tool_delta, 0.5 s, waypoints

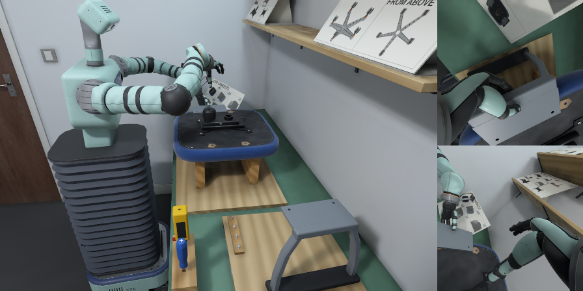R -12 314 1176, 20 92 35, 45 -40 80, 81, tips 13 -10 103, 20 89 104, 5 90 105. L -53 524 1378, 54 20 -82, 10 -98 -18, 18, tips 12 -27 104, 19 -58 105, 3 -58 103. Base. Camera 767, 0 48 88, 100 0 0

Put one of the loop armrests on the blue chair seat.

R500500500t500500500i500500500m500500500 L515508509501500501485t502475489i498514495m501513494 B500500500
